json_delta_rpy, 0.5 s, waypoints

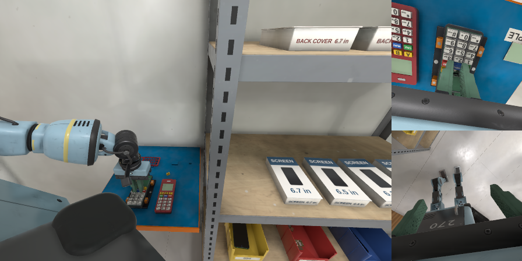R 263 -141 357, 0 0 -100, 0 -100 0, 110. L 321 476 46, 0 1 -100, -59 80 1, 13. Base. Head 39 32. Camera 151 56 547, 66 54 -52, 63 -78 0

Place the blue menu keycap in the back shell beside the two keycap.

{"right": {"position": {"x": 0.1, "y": 0.2, "z": 0.2}}, "left": {"position": {"x": -0.1, "y": 0.1, "z": 1.0}, "grip": 0.21}, "base": {"forward": 0.1, "left": -0.1, "turn_left": 0.0}}
